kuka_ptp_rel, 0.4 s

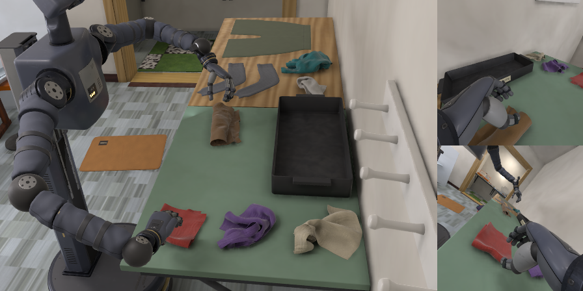R joints 36 70 -54 66 149 -84 -110, 441 -404 75, 5 49 -87, 10 86 49, 36, tips 15 21 125, 21 72 125, 4 72 125, -13 73 122, -28 75 109. L joints 52 74 -60 112 97 -37 21, 507 222 182, -8 -57 -82, -96 26 -9, 42, tips 15 -18 125, 21 -76 126, 4 -76 126, -13 -76 122, -27 -78 109. Torso joints 703. Base. Camera 801 -1345 1019, -16 82 -55, 99 15 -6

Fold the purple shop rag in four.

R: PTP_REL {A1 0.37, A2 5.49, A3 1.00, A4 12.17, A5 -1.09, A6 17.73, A7 14.62}
R: GRIP(39.4)
R: SET_thumb({thumb_x 0.0, thumb_y -1.2, thumb_z 0.0})
R: SET_index({index_x 0.1, index_y 1.9, index_z 0.0})
R: SET_middle({middle_x 0.0, middle_y 2.9, middle_z 0.1})
R: SET_ring({ring_x 0.0, ring_y 0.9, ring_z 0.0})
R: SET_little({little_x 0.0, little_y 1.8, little_z 0.0})
L: PTP_REL {A1 0.03, A2 -0.08, A3 -0.01, A4 -0.07, A5 -0.03, A6 -0.06, A7 0.02}
